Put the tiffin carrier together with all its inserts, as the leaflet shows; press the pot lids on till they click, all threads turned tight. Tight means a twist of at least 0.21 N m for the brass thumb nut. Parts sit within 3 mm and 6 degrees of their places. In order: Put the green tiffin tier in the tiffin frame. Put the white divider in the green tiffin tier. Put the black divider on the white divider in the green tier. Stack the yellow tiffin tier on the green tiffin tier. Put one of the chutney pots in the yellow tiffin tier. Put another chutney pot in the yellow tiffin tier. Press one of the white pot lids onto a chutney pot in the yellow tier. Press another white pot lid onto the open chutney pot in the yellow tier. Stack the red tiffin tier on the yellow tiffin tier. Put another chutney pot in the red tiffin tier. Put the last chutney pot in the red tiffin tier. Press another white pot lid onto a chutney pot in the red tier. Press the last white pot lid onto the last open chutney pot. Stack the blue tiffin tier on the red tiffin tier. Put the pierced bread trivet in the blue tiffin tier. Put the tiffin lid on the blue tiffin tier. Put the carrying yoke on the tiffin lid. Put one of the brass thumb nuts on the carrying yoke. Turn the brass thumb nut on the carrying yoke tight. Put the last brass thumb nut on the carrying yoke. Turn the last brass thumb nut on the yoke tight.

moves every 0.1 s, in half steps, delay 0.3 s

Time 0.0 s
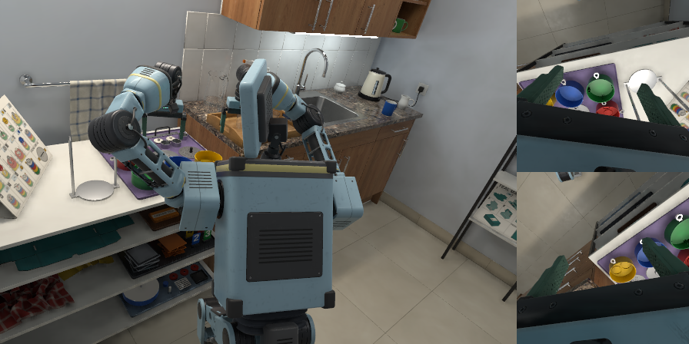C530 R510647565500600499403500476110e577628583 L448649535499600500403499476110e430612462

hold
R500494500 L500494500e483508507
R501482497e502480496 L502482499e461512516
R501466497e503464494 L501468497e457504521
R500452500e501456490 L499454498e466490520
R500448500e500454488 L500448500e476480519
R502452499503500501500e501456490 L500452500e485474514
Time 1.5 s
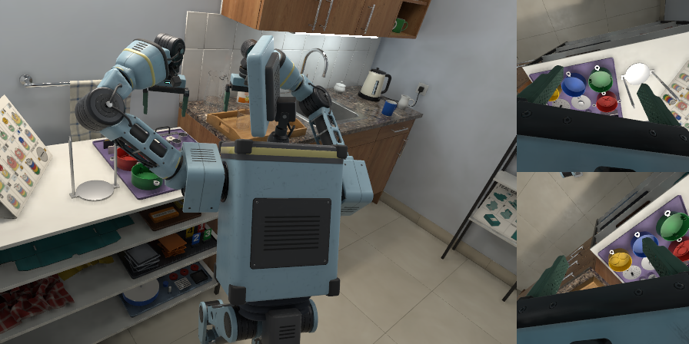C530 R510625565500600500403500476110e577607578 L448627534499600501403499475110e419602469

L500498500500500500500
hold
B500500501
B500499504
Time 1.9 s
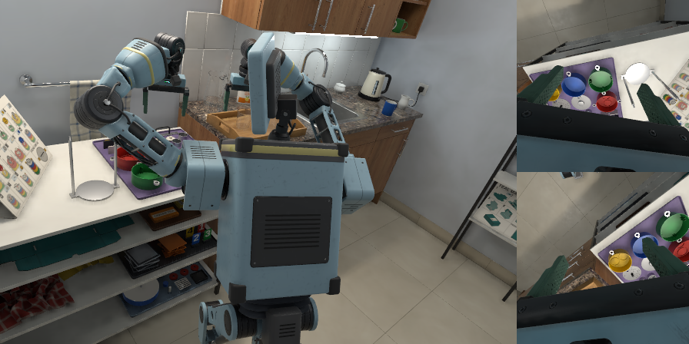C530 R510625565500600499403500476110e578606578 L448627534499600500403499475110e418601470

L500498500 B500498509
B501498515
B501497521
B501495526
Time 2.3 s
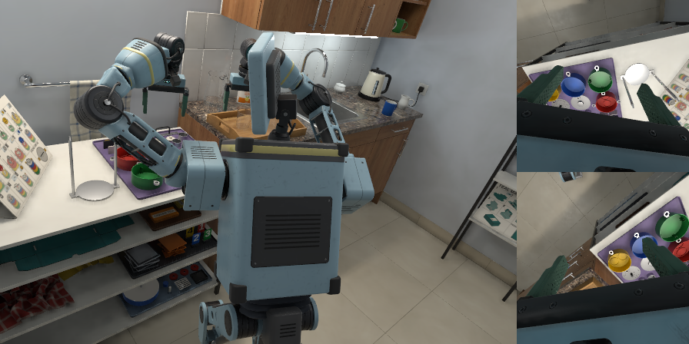C530 R510625565500600499403500475110e577606579 L447627534499600500403499475110e418601469

B501494531
B501494536
B501493542
B502492546
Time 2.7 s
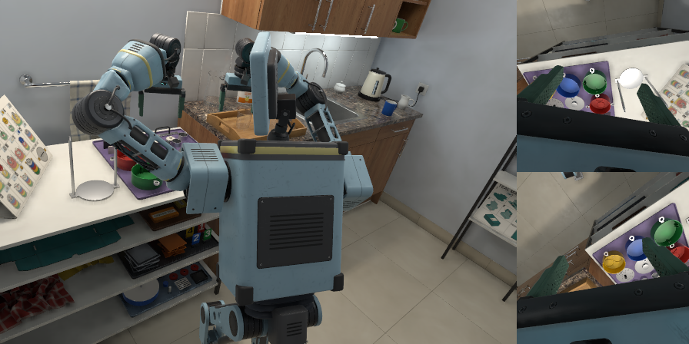C530 R506625563500600499405500469110e573606581 L445627528499600500405499468110e420601462

B502492551
R501500502 B502491555
B503490559
B503489563
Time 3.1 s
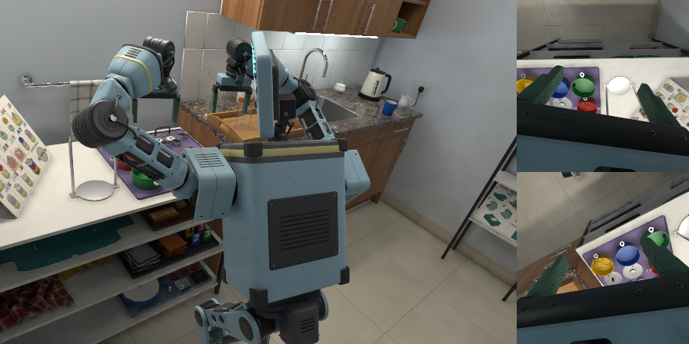C530 R498625558500600499410500456110e563606584 L443627515499600500410499456110e427601448

B503489567
B503489570
B503488572
B503487575
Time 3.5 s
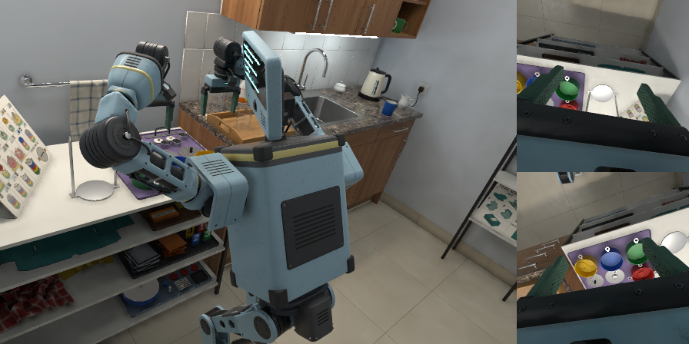C530 R489625550501600499420500440110e548606588 L443627497499600500420499440110e438601429

B503487578
B503487580
B504486582
B504486584
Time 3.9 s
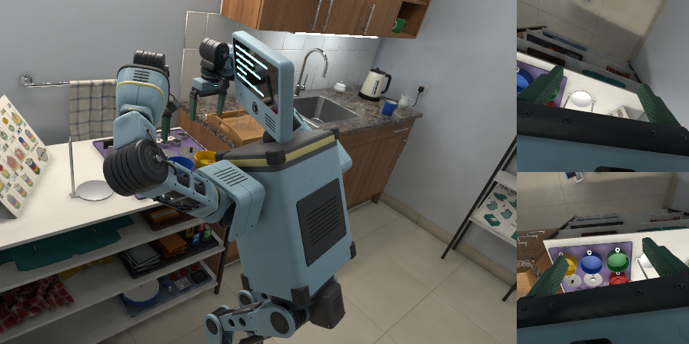C530 R479625535501600499438500422110e525606587 L448627473499600500438499422110e464601404

B504486585
B504486585
B504485586
B504486585
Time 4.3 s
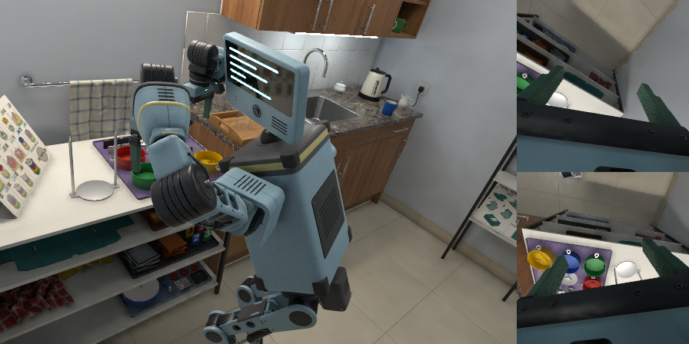C530 R474625522501600499456500410110e509606583 L457627454499600500457499410110e484601391

B503486584
B503486583
B504486582
B504486582
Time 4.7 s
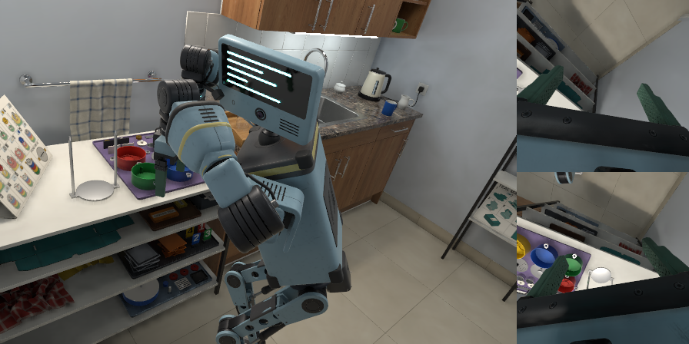C530 R472625502501600500484500401110e486606569 L475627432499600499485499401110e523601380

B504487580
B503488577
B503488575
B503488572
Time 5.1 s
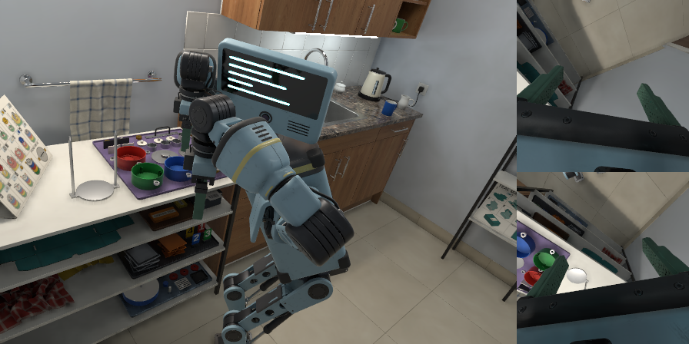C530 R474625488501600500506500400110e474606558 L493627420500600499507499400110e547601379

B503488568
B503489565
B502490562
B502490557
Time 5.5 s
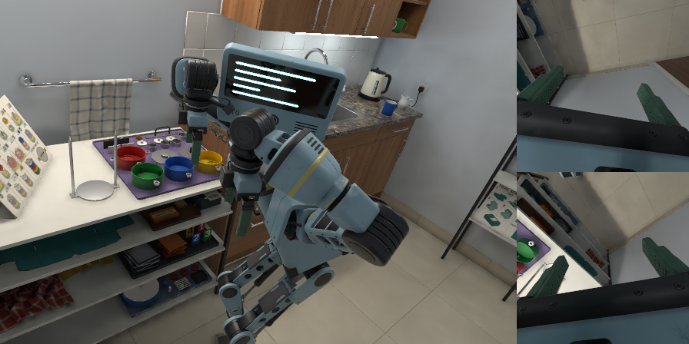C530 R479625473501600500529500404110e464606542 L513627412500600499529499404110e575601384

B502491553
B502492548
B502493544
B502493539
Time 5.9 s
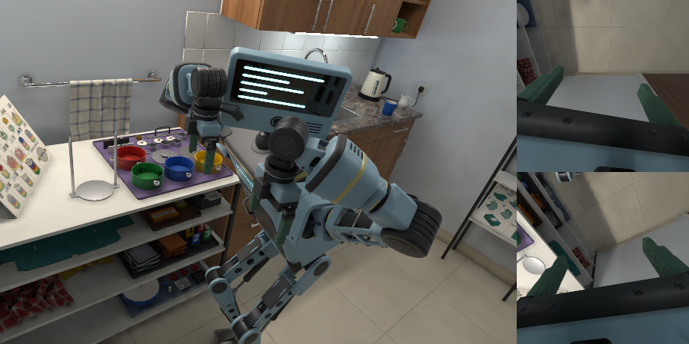C530 R487625462501600501547500412110e457606524 L532627409500600499548499412110e602601396

B501494534
B501495529
B501496523
B500497518
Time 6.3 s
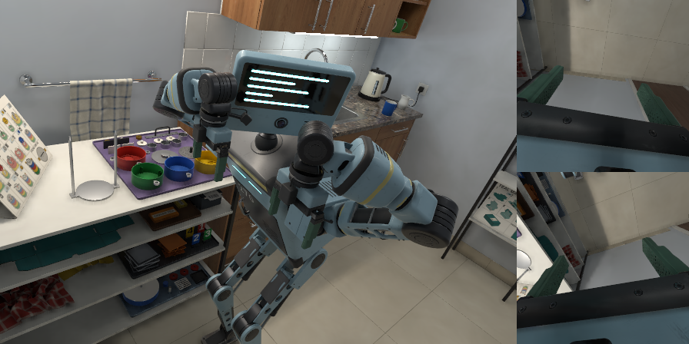C530 R492625456501600501557500418110e456606516 L542627408500600499557499418110e612601402

B500498512
B500499506
hold
hold
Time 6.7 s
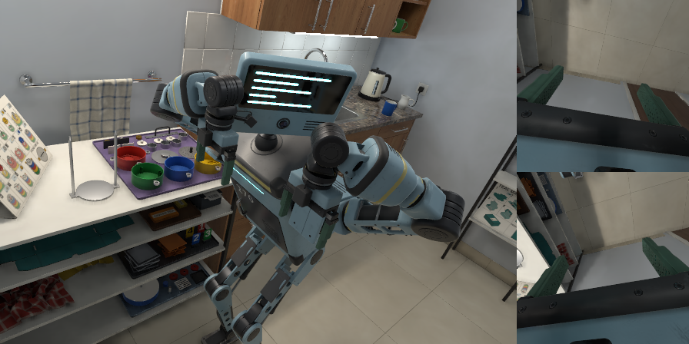C530 R495625453501600501562500422110e455606509 L549627409500600499563499422110e620601409

B500500501
B495499509
B487496524
B478492542
B471490555
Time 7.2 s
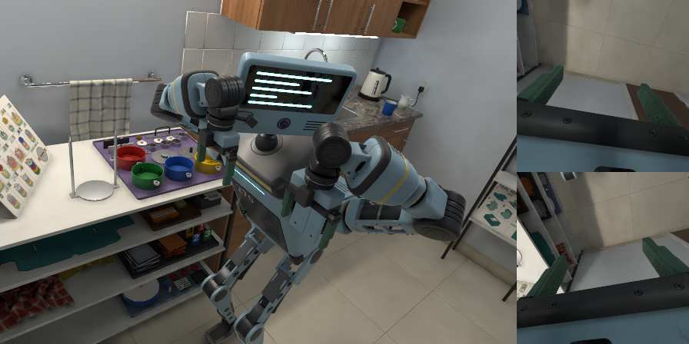C530 R496625453501600501563500423110e456606508 L550627409500600499564499423110e622601410

B467489562
B468489562
B472490555
B477492544
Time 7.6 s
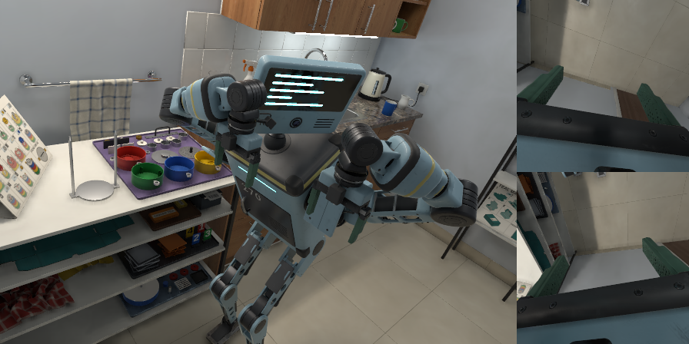C530 R511625455501600501573500431110e462606505 L571627419500600499573499432110e638601425

B486495527
hold
hold
hold
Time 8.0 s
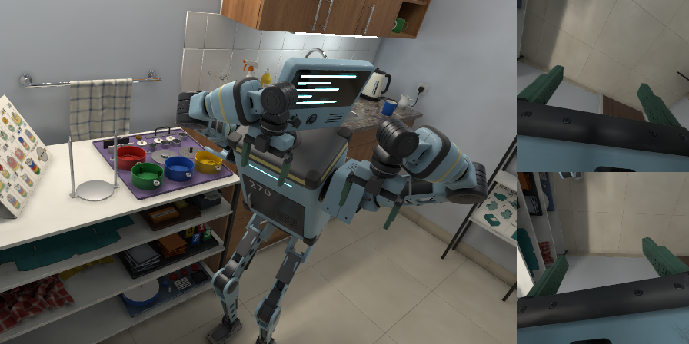C530 R529625460501600501582500443110e473606502 L593626434500600499583499444110e660601452

hold
hold
hold
hold
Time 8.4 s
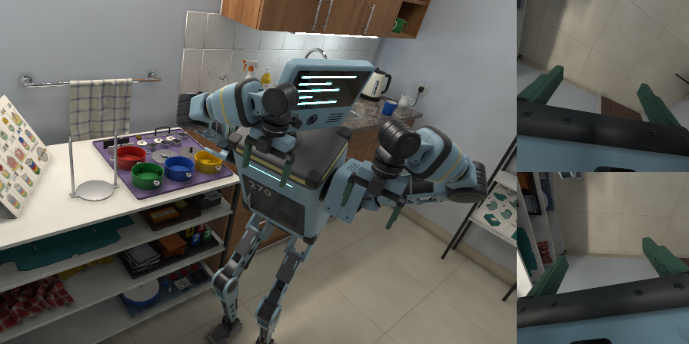C530 R529625459501600501583500444110e474606501 L593627433501600499583499444110e661601454

hold
hold
hold
R505506485495502491500e491498505
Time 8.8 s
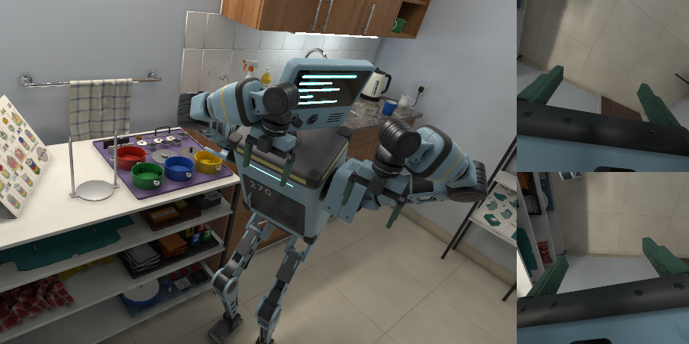C530 R529625460501600501583500444110e474606501 L594627434500600499583499444110e661601455

R511512468487502482500e482500508
R513512455483502475500e474512504
R516512449480504470500
R516510444477504469500
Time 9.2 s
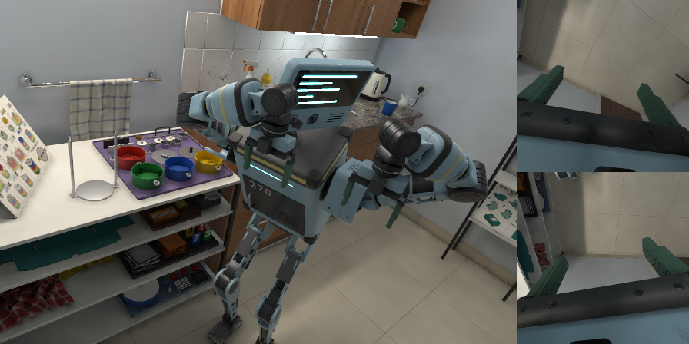C530 R530626458505600498582495443110e473606502 L594627434500600499583499444110e662601455

R514508445478504471500
R512502446478504471500
R509498448478504471500
R507496449477504472500
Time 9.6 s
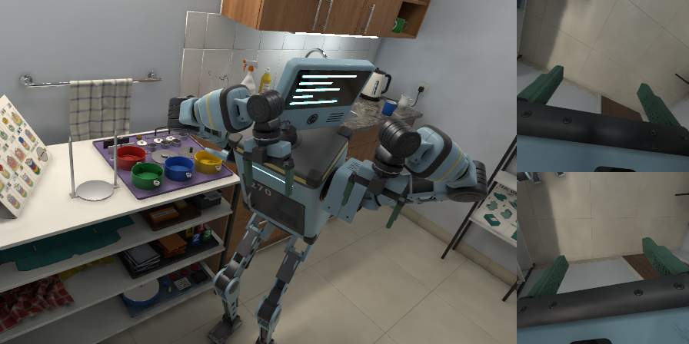C530 R533628447526595482577469444110e467610501 L594627434500600499583499444110e662601455

R505494450477506472500
R502490452478506474500
R499488454476504475500
R496488458477504477500
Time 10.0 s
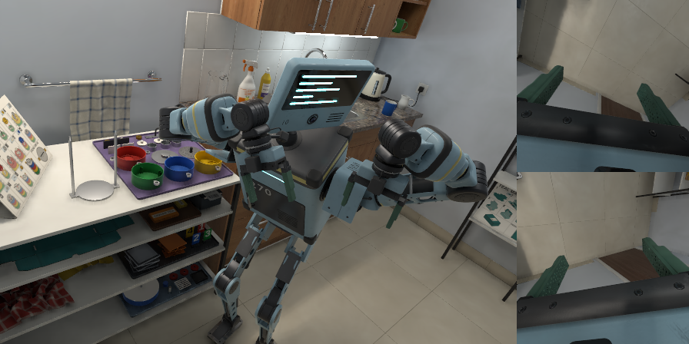C530 R535628435544583466566444449110e462618501 L594627434500600499583499444110e662601455

R496488465482504481500
R498492480488504488500
R499498494
hold
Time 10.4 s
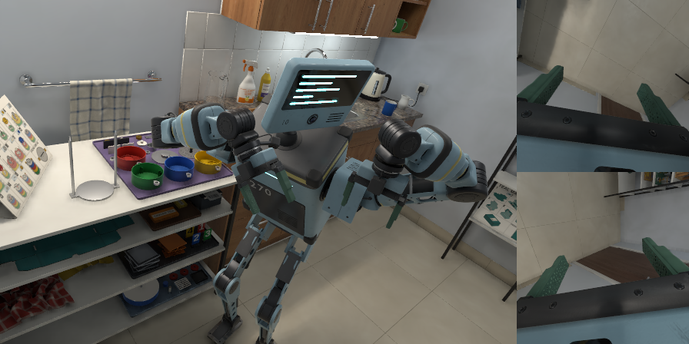C530 R534625425557565450551424459110e456627500 L594627434500600499583499444110e662601455

hold
R498484497491498493500
R496468493480496486500
R490454492474496483500
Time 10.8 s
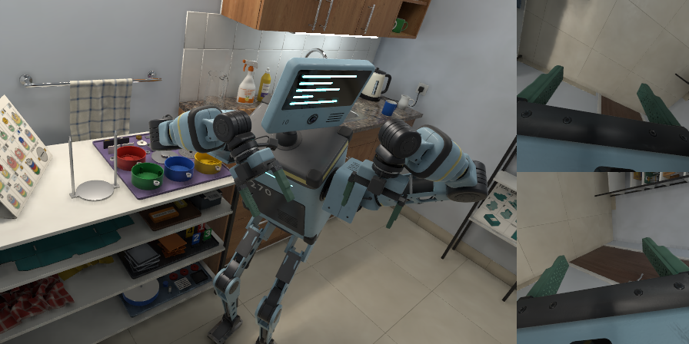C530 R534624424558563448549423460110e455628501 L594627434500600499583499444110e662601455

R483446491470498481500
R481442495467498480500
R476440498465500481500
R473438502466500483500
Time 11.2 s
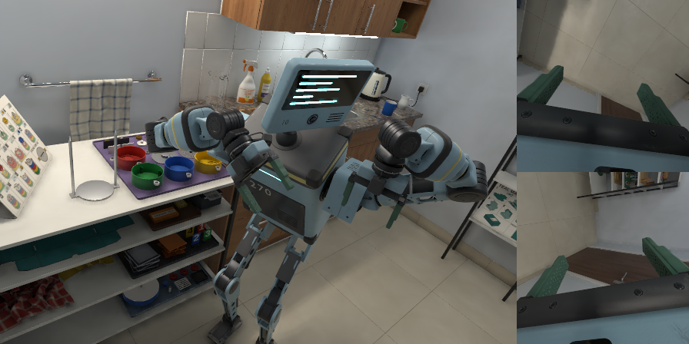C530 R532617422564549441542413474110e453631502 L594627434500600499583499444110e662601455

R467438503466502483500e475522517
R465440507466502483500e473524521
R462440511466502483500
R458438516465504484500
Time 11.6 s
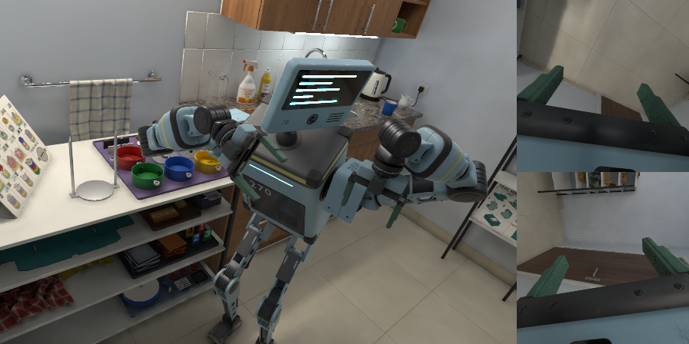C530 R526602422570520431528404501110e446638506 L594627434500600499583499444110e661601455

R455442518466506485500
R450440522466506485500
R449442528466506485500
R447446532464508486500
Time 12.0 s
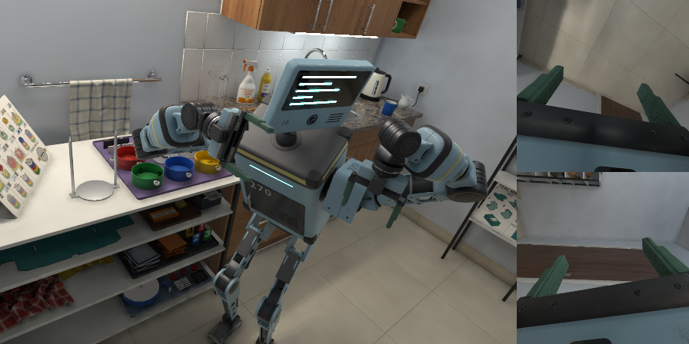C530 R518590425569496427518404522110e442642509 L594627434500600499583499444110e661601455

R446448534465510488500
R445450540465510488500
R442452544465510488500
R444454547466510490500
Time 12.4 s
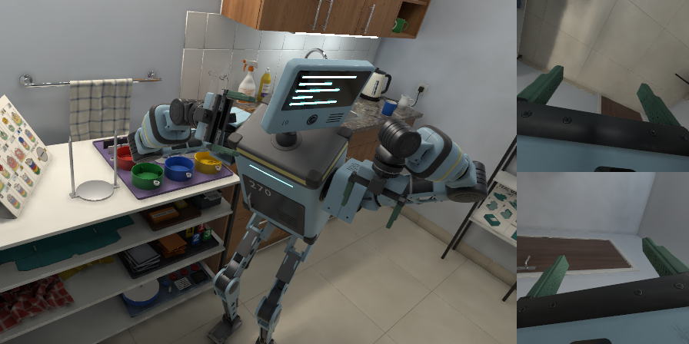C530 R505576433562467429511413549110e437649515 L594627434500600499583499444110e661601455

R443456550464512491500
R444460554465514493500
R444464559465514493500
R447466564465514493500
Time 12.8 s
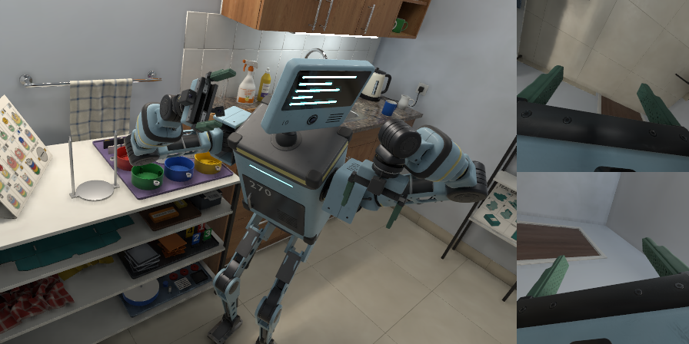C530 R494567442554448434510426567110e434653518 L594627434500600499583499444110e661601455

R448470566465514493500
R448474570464514494500
R452478572465514495500
R456480575467516496500
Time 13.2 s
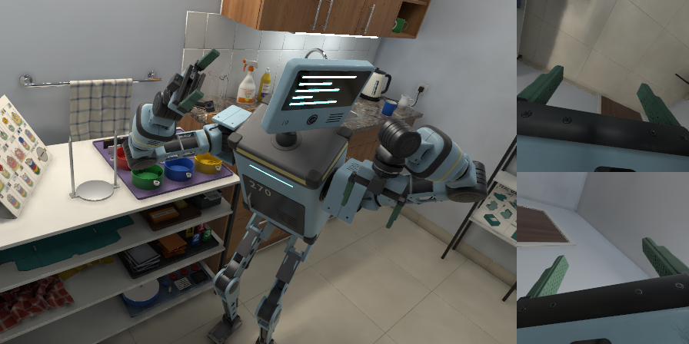C530 R483559456544429445515446583110e432660523 L594627434500600499583499444110e661601455

R460484577466516497500
R462488578466516497500
R464490581466516497500
R471494585466518497500
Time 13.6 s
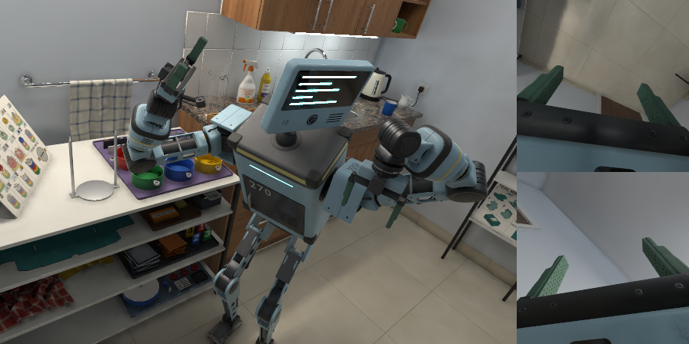C530 R472555472537415461524468592110e430666527 L594627434500600499583499444110e661601455

R475498584467518499500
R479500587466516502500
R483502589464516503500
R488502593463516501500
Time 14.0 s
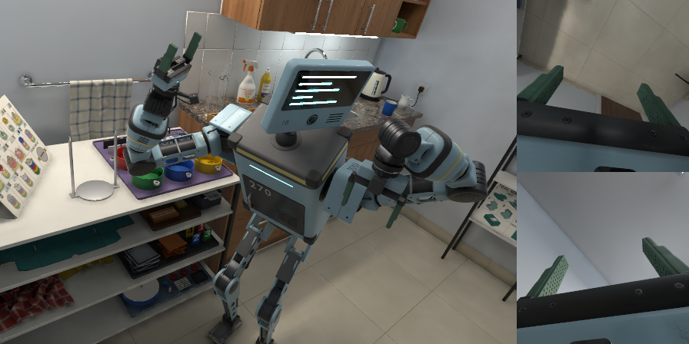C530 R466553490531407480536492593110e429672532 L594627434500600499583499444110e661601455

R493504595463514501500
R498504599464510503500
R502504601465508504500
R506506604464508505500
